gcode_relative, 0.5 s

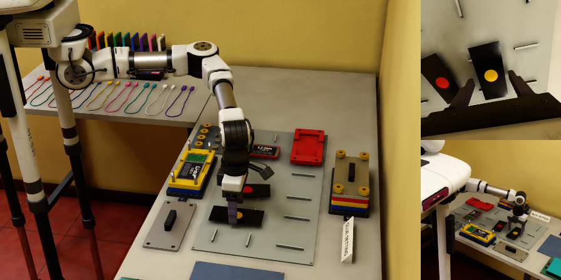R 713 -258 31, 0 0 -100, -10 -100 0, 75. Base. Camera 827 -1415 929, -13 85 -51, 99 12 -4

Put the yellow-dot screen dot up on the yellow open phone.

G91 G1 X1.8 Y-0.7 Z-9.3 A-0.5 B-0.1 C0.0 S74.7
